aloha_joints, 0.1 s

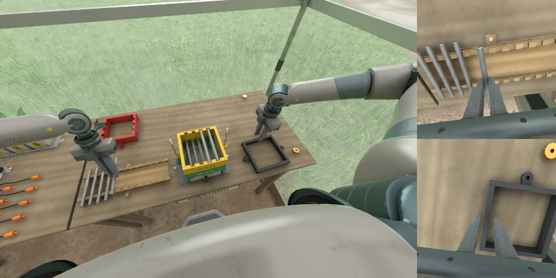R joints 97 65 -124 119 -101 65 -37, 478 -385 58, 0 -1 -100, -100 -5 0, 28. L joints 93 56 -116 115 -81 79 -124, 432 321 80, -34 0 -94, 0 -100 0, 11. Torso joints 762. Base. Camera 124 -17 656, 55 -14 -82, -25 -97 0
[1.616, 0.970, -2.018, 2.006, -1.420, 1.371, -2.165, 0.08, 1.697, 1.132, -2.156, 2.078, -1.770, 1.139, -0.645, 0.22, 0.762, 0.000, 0.000, 0.000]

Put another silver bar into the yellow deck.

[1.694, 0.874, -1.981, 2.062, -1.321, 1.400, -2.034, 0.00, 1.695, 1.134, -2.150, 2.079, -1.768, 1.143, -0.646, 0.22, 0.761, 0.000, 0.000, 0.000]
